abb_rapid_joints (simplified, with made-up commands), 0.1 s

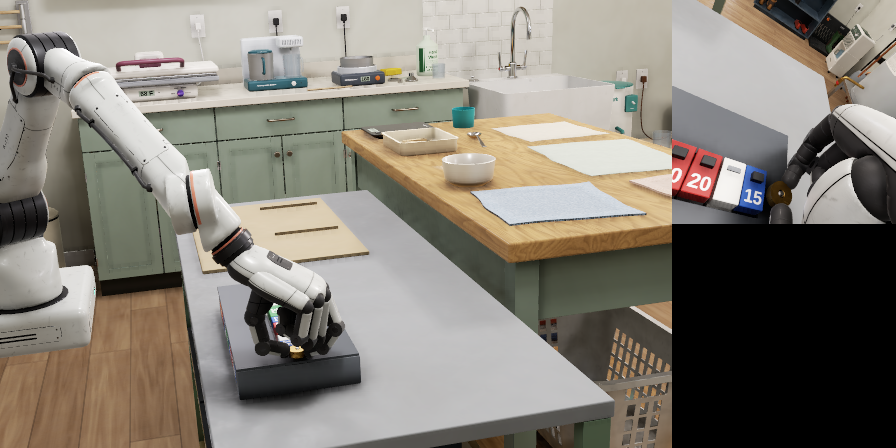R joints 56 30 92 30 40 -78, 519 -502 54, -1 0 -100, 95 -30 0, 9, tips 24 45 154, 25 86 156, 9 64 89, -14 61 79, -31 59 72. Torso joints 405. Base. Camera 333 -1685 605, 20 94 -27, 97 -23 -5
MoveAbsJ [55.8,30.3,91.8,30.5,39.7,-78.0], v10, fine, tool0;
g_MoveTo 8.7;
Set_thumb [23.8,45.3,154.0];
Set_index [25.1,86.3,156.4];
Set_middle [9.3,64.3,89.0];
Set_ring [-14.2,61.1,79.4];
Set_little [-31.1,59.4,72.3];
Set_torso [405.4];
Set_base [0.0,0.0,0.0];

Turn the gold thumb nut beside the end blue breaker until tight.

MoveAbsJ [56.4,31.5,89.8,30.5,44.2,-84.4], v80, fine, tool0;
g_MoveTo 10.4;
Set_thumb [22.8,43.3,153.0];
Set_index [25.1,87.3,155.4];
Set_middle [9.3,64.4,89.0];
Set_ring [-14.4,61.6,79.0];
Set_little [-30.4,59.4,72.3];
